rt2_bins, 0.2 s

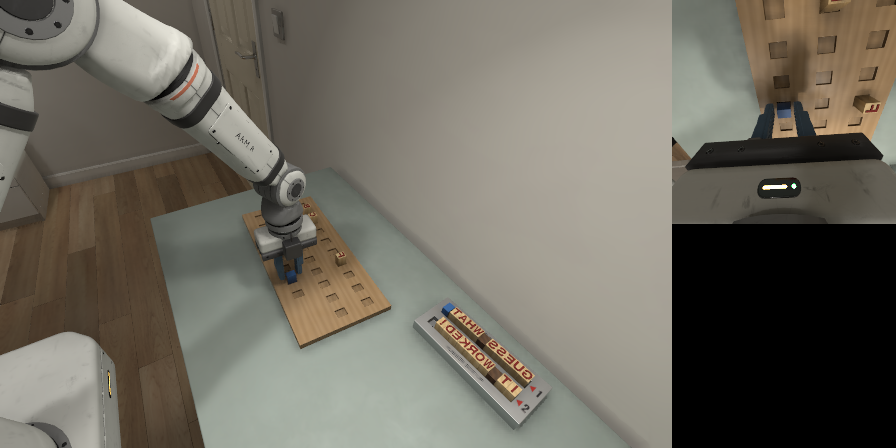R 517 187 881, 0 0 -100, 100 -7 0, 28. Base. Camera 360 -267 1417, 39 65 -65, 87 -50 1

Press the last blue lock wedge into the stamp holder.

0 128 128 127 128 128 128 190 128 128 128
